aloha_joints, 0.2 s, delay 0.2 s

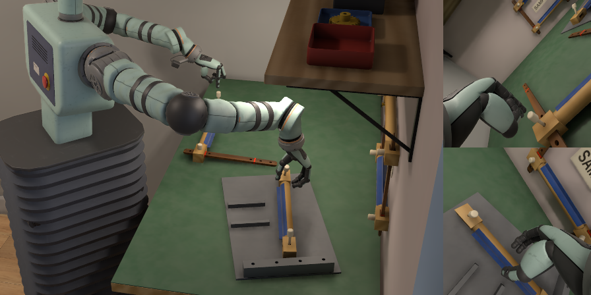R joints 15 95 -26 95 108 -73 60, 388 -524 107, -37 23 -90, 79 -43 -44, 35, tips 12 15 104, 20 63 105, 6 63 105. L joints 55 49 -60 108 52 -50 49, 518 59 100, 19 -17 -97, -72 64 -26, 0, tips 18 -37 68, 15 -39 104, 5 -37 63. Torso joints 261. Base. Camera -465 -1657 1084, 43 73 -53, 86 -51 -1
[0.958, 0.850, -1.039, 1.876, 0.901, -0.868, 0.849, 0.00, 0.018, -0.037, 0.068, 0.015, -0.039, 0.104, 0.005, -0.037, 0.063, 0.268, 1.666, -0.460, 1.658, 1.888, -1.279, 1.041, 0.43, 0.012, 0.015, 0.104, 0.020, 0.063, 0.105, 0.006, 0.063, 0.105, 0.261, 0.000, 0.000, 0.000]

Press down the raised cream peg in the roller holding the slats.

[0.955, 0.848, -1.040, 1.872, 0.898, -0.864, 0.846, 0.00, 0.018, -0.038, 0.068, 0.015, -0.040, 0.105, 0.005, -0.036, 0.063, 0.223, 1.572, -0.463, 1.552, 1.817, -1.263, 1.016, 0.44, 0.012, 0.015, 0.104, 0.020, 0.063, 0.105, 0.006, 0.063, 0.105, 0.262, 0.000, 0.000, 0.000]
